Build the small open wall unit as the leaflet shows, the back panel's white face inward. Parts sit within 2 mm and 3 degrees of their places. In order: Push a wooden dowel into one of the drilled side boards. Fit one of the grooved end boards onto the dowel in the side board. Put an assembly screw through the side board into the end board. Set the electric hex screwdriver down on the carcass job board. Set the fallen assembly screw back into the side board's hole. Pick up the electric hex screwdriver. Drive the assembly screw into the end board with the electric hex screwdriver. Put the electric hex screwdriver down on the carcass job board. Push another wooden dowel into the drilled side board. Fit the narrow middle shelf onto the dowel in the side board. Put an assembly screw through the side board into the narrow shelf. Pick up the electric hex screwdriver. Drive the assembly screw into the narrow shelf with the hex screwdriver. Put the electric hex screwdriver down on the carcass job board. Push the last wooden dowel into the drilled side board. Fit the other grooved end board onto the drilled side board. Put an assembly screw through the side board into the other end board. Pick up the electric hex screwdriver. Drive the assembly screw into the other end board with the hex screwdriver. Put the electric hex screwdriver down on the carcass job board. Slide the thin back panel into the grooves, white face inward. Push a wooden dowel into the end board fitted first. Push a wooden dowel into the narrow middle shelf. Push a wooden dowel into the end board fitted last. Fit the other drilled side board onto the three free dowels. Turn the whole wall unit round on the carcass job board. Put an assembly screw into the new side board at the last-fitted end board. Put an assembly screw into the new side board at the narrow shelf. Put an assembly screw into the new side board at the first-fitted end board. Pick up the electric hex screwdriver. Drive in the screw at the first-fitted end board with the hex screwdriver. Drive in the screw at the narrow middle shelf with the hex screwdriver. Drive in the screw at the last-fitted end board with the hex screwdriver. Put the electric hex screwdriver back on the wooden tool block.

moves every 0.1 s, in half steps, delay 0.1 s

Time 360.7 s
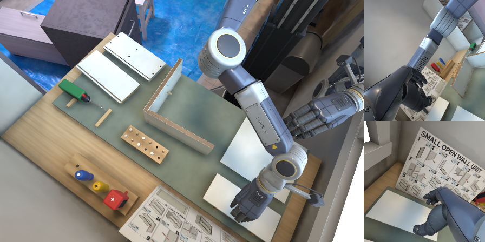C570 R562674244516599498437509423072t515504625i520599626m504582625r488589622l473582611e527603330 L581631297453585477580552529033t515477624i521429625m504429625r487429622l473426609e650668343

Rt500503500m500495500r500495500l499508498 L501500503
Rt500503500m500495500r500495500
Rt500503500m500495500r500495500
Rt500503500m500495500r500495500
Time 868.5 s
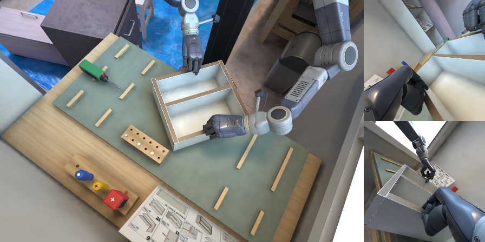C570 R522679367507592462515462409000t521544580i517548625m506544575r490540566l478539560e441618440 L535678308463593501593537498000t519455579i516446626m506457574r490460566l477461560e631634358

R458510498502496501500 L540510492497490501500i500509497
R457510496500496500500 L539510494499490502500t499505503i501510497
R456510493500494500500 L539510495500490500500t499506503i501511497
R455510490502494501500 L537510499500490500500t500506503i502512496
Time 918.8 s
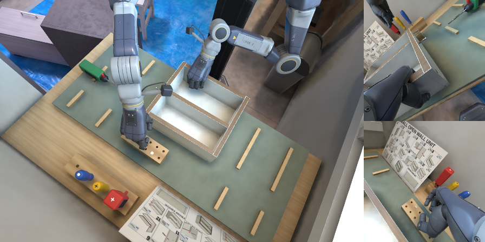C570 R482667295518598505488507401011t517529607i518565608m506544574r490540566l479539560e458619396 L523696368503600504553495585010t514468624i516443625m503442625r487443622l471444609e609665380

R504560471492484519500
R505578478494486515500
R504586484495490513500
R501572489495494509500
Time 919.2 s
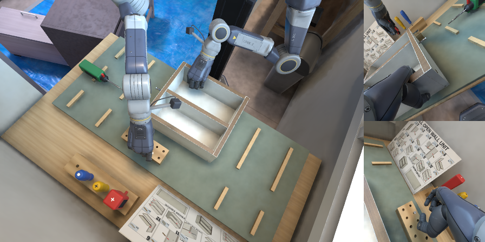C570 R483678290505600502499502400011t517529607i518565608m506544574r490540566l479539560e464622393 L523696368503600504553495585010t514468624i516443625m503442625r487443622l471444609e609665380

R500546496497496505500
R498524499
Lm501505498r500504498
R499502502
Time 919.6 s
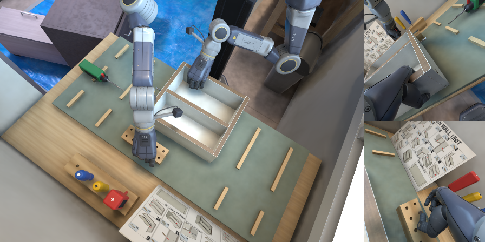C570 R483689288500600500502500400011t517529607i518565608m506544574r490540566l479539560e470625391 L523696368503600504553495585010t514468624i516443625m503442625r487443622l471444609e609665380

hold
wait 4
R501500503
hold
R498502504
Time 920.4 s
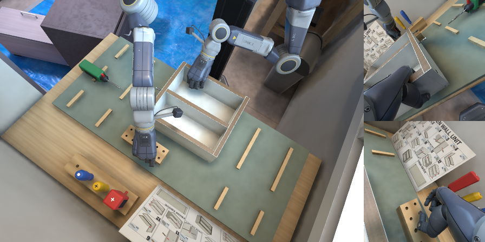C570 R484689288501600500502500400011t517529607i518565608m506544574r490540566l479539560e470625391 L523696368503600504553495585010t514468624i516443625m504442625r486443622l471444609e609665380

hold
Re508488489
Re505480487
Re505476487
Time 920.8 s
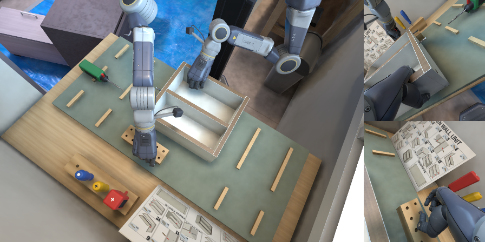C570 R484689288500600500502500400011t517529607i518565608m506544574r490540566l479539560e470625391 L523696368503600504553495585010t514468624i516443625m504442625r486443622l471444609e609665380

Re506474485
Re507474486
Re508474484
Re510474485
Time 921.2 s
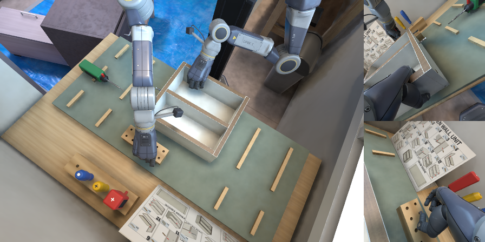C570 R484689288500600500502500400011t517529607i518565608m506544574r490540566l479539560e468620390 L523696368503600504553495585010t514468624i516443625m504442625r486443622l471444609e609665380

hold
Lt501468486m500506497l501504499
hold
hold
R496514503500498500500
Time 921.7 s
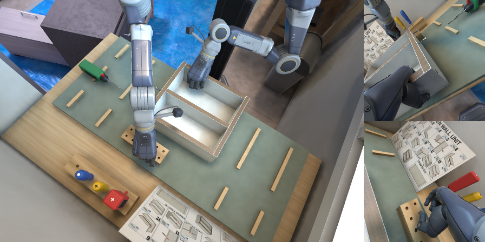C570 R483689288501600500502500400011t517529607i518565608m506544574r490540566l479539560e467617389 L523696368503600504553495585010t513468624i516443625m503442625r486443622l471444609e609665380

R494526503
R495534504
R496534503499500502500
R496526503
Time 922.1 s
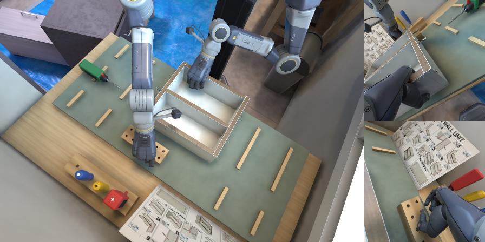C570 R483694288500600500503500400011t517529607i518565608m506544574r490540566l479539560e470620389 L523696368503600504553495585010t513468624i516443625m503442625r486443622l471444609e609665380

R496516503
R498512504
hold
Ri499501501
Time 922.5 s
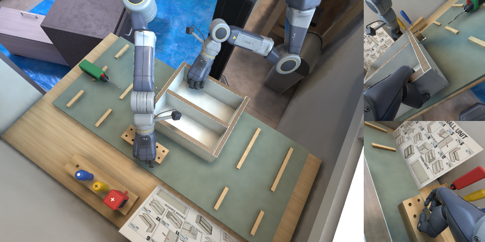C570 R483696288500600499503499400010t517529606i518564607m506544574r490540566l479539560e471621388 L523696368503600504553495585010t513468624i516443625m503442625r486443622l471444609e609665380

hold
Rt500504500i500497501
Rt500505500i500496501
Ri500496501
Ri500496501
Ri500496501
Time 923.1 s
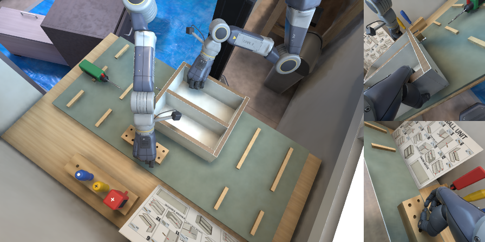C570 R483696287500600499503499400005t517533606i518561607m506544574r490540566l479539560e471621388 L523696368503600504553495585010t513468624i516443625m503442625r486443622l471444609e609665380

Rt500497500i500496500
Ri500496500
Ri500496501
Ri500496501
Ri500496501
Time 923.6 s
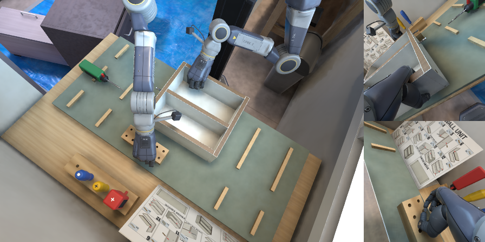C570 R483696287500600499503499400005t517531606i518557607m506544574r490540566l479539560e471621388 L523696368503600504553495585010t513468624i516443625m503442625r486443622l471444609e609665380

Ri500496501
Ri500496500
Ri500496500
Rt500502499i500499499
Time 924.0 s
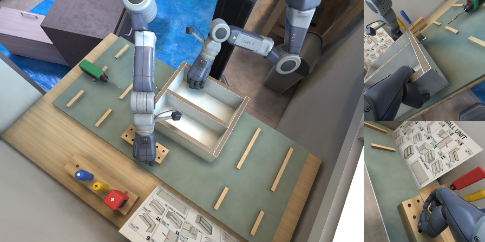C570 R483696287500600499503499400004t517531606i519554607m506544574r490540566l479539560e471621388 L523696368503600504553495585010t513468624i516443625m503442625r486443622l471444609e609665380

Rt501505499i501497499m500500497r500500497l500500497
Rl501500497
Rm500500497r500500497
Rt500503499i500496499m500500497r500500497l501501498
